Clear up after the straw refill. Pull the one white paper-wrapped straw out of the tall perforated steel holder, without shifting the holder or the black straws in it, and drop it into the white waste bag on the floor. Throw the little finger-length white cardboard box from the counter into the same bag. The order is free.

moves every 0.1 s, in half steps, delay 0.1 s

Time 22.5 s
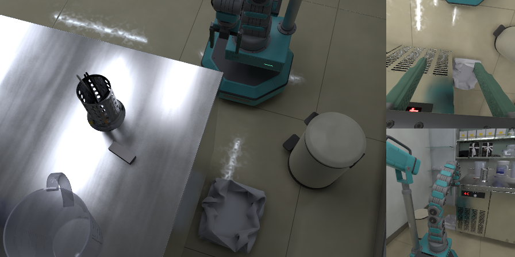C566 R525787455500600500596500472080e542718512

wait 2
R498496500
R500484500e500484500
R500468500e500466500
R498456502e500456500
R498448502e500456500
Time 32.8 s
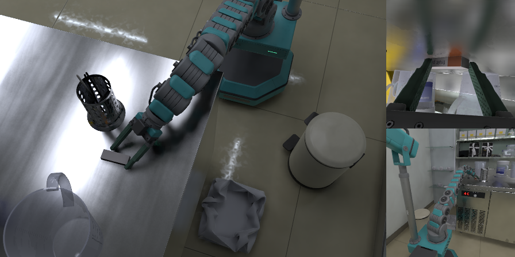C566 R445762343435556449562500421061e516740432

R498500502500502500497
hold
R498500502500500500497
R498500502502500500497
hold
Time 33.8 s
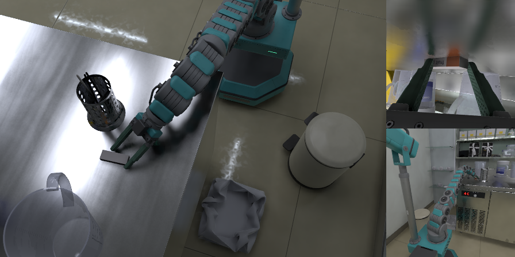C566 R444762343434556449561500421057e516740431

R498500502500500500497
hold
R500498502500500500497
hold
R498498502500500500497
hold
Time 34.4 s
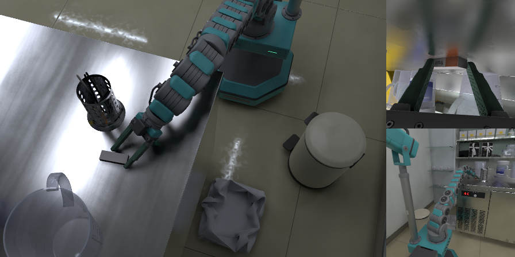C566 R444762343434556449561500421055e516740432

R498498504500500500497
hold
R498498502500500500497
R502498502500498500497
R512498509500492500500
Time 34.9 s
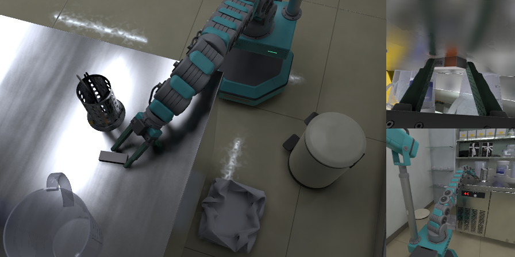C566 R444762343435556449562500421052e516740432

R525498517500484498497
R535498527500478498497
R541496532500474500500
R539496530502474500497
R523498517502484498500
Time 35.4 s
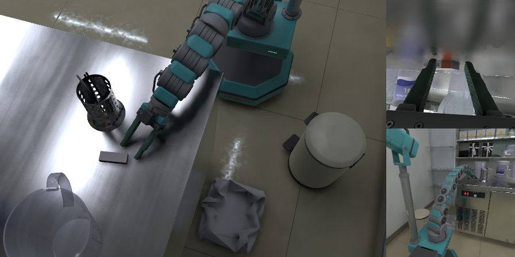C566 R453762349445555438575500434044e520726445

R506500506500496498497
hold
R500498502500500500497
hold
R500498502500500500497
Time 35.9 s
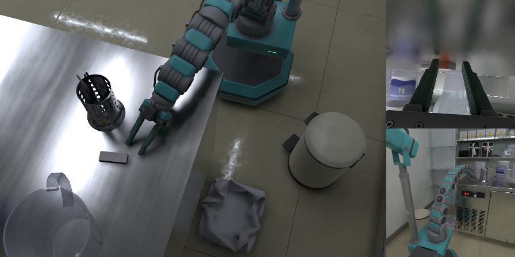C566 R454762350448556435578500437038e521723449

hold
R500498502500500500497
hold
R500498502500500500497
hold
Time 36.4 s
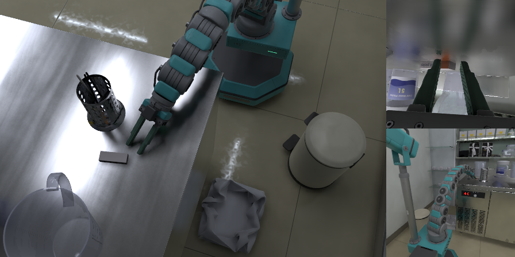C566 R454762350448556435578500437029e521723449

R500498502500500500497
hold
R500498502500500500497
hold
R500498502500500500497
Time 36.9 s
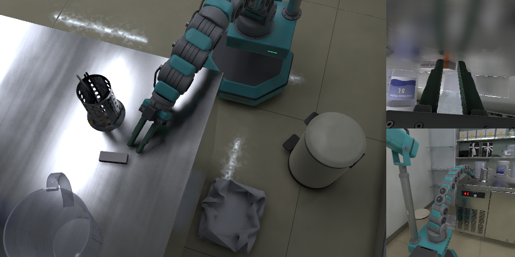C566 R454762350448556435578500437023e521723449

hold
R500498500500500500497
hold
R500498502498500500497
hold
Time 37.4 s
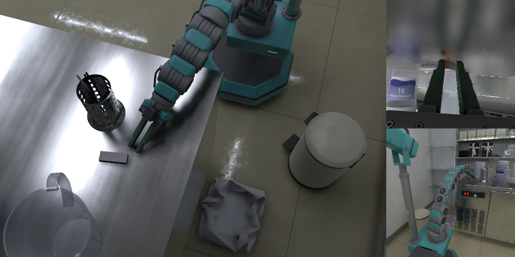C566 R454762350448556435578500437014e521723449

R500498502500500500497
hold
R500500502500500500497
hold
R500498502500500500497
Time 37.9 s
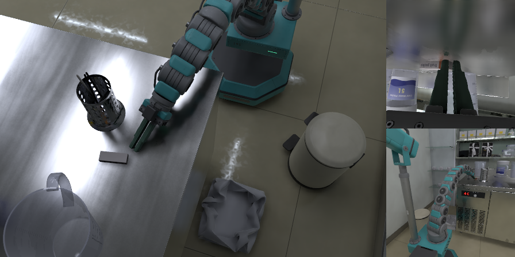C566 R454762350448556435578500437006e521723449

hold
hold
R496478498500500500516
R490462494500502500500
R473466485498508502500
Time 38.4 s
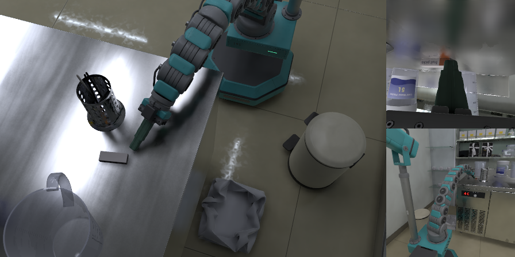C566 R454759350448556436578500437000e520723449

R461482478496514502500
R457494474496516502500
R463508476496514504500
R475512485496510504500
R488516497
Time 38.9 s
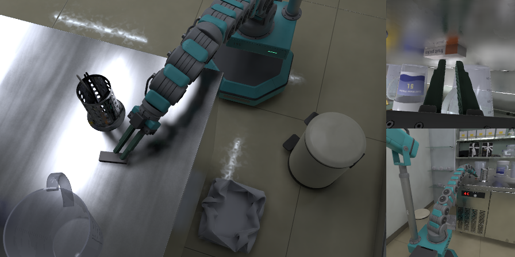C566 R444758343440554441570500429016e515733438

R496504500
hold
hold
hold
R512504509500496500500
R527504519502492500500
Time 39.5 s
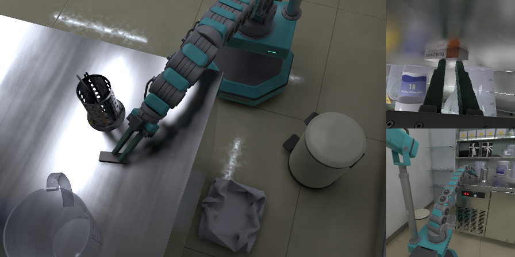C566 R443759343438553441569500428016e515735437

R539504528502488498500
R547504534500484498500
R552504538502482498500
R556494542502482498500
R558496540500482498500
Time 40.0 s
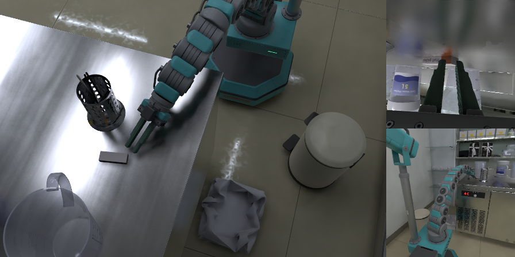C566 R456760351447553434578500438016e523720453

R556498540500484500500
R556496538500484500500
R552500536502484498500
R543498530502486498500
R535498525502488500500
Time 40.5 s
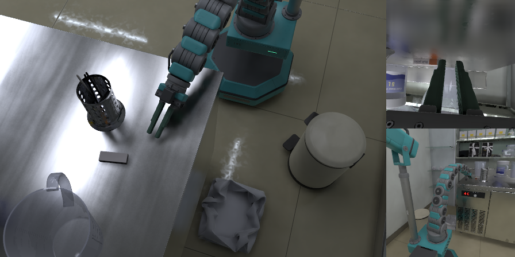C566 R469759361457552426586500449016e527713466

R525500519502492500500
R517498513500494498500
R508498508
hold
hold
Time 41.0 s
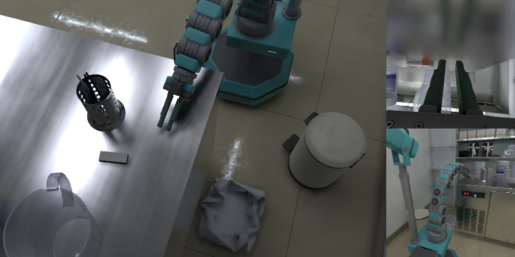C566 R476759365463553424590500456016e527711473

hold
hold
R498496502
R498496504
hold
hold
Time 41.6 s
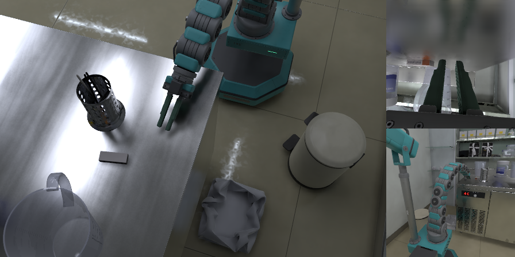C566 R476759365463553424590500456016e527711473

hold
R484498493500506500540
R467500483502514500540
R455504474502518500540
R447502470500522500540
R439502467500526500540
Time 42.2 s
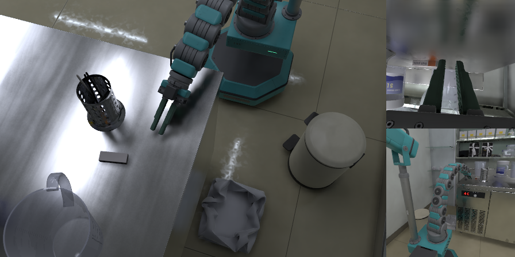C566 R468760361455554429584500446025e528715462

R438506465502526500540
R438504463500526500539
R441502466500524502500
R449502470500516502500
R457500472498508500500
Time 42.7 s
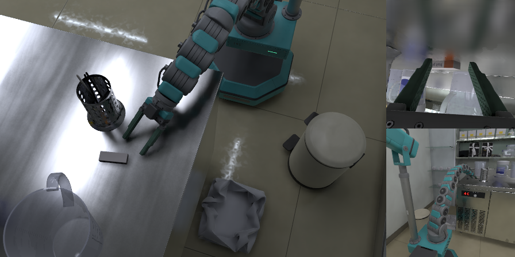C566 R451761350440556442570501428070e521728443

R461496474
R467502477
R475498483
R484500489
R492496494
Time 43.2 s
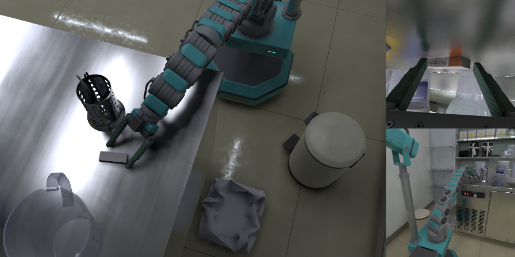C566 R442762344439556444568500427078e512738436

hold
hold
hold
hold
hold
R502500502
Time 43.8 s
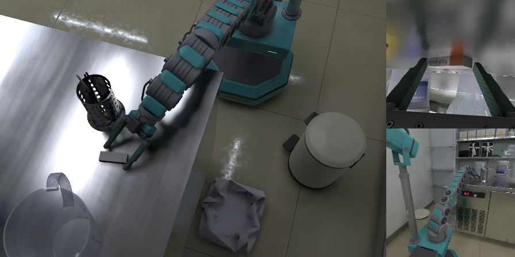C566 R442762343439555443568500427078e512738436

hold
hold
R500498500
hold
R500498502500502500497
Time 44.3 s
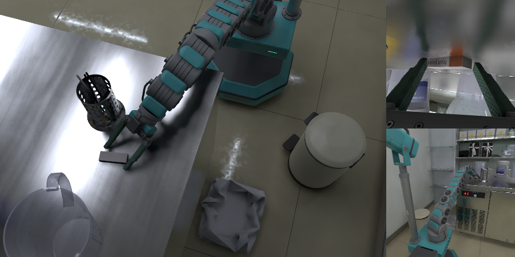C566 R442762343439555443568500427078e512738436

R499498512500504500500
R499498520500508500500
R501496526500508500500
R503496526500508498497
R503496530502510498500
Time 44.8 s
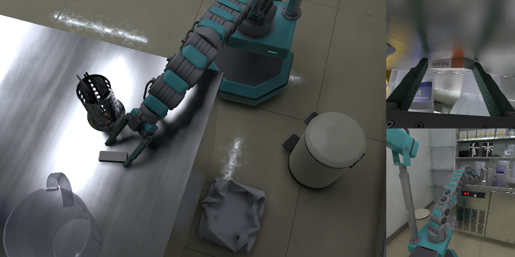C566 R442762346436555446565500424075e515735437

R503498528502510498497
R505498524502508498500
R503498520502506500497
R502498512500504500500
R502500506500502500497
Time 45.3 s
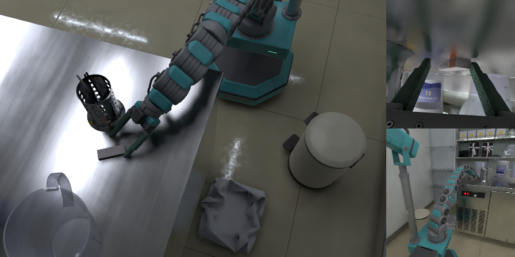C566 R443762353433556452559500419066e519731441

hold
R500498500500500500497
hold
R500496502500500500497
hold
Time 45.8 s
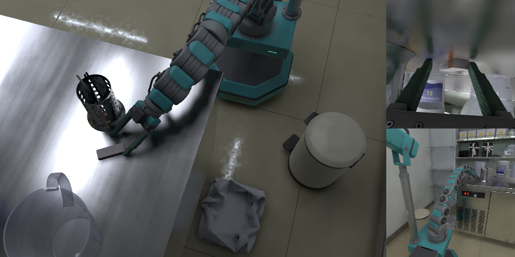C566 R443762353433556452558500419058e519731440

R500498502500500500497
hold
R500498502500500500497
hold
R500498500500500500497
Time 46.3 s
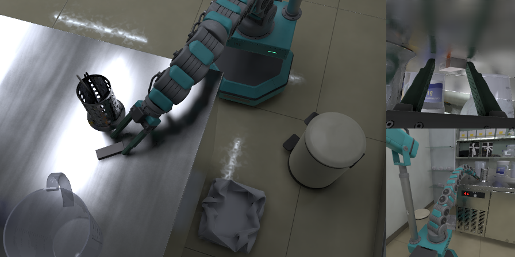C566 R443762353433556452558500419051e519731440

R494498492498504502500
R487498485498508502497
R487500485498508502500
R490500490498508502497
R494494496
